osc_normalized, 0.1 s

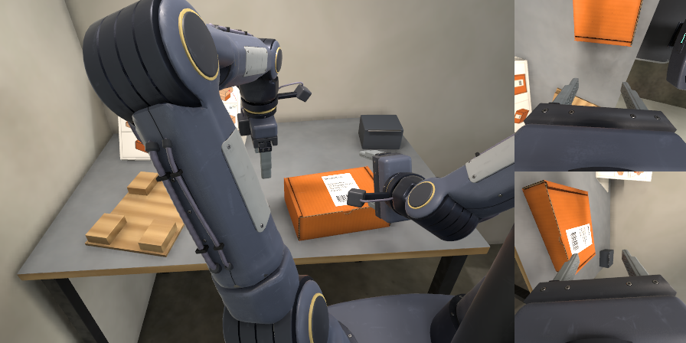R 337 -26 190, 91 5 -41, 41 2 91, 80. L 423 176 202, 9 1 -100, -99 -5 -9, 80. Base. Camera -176 226 596, 82 -5 -58, -10 -99 -6

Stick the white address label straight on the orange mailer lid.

done
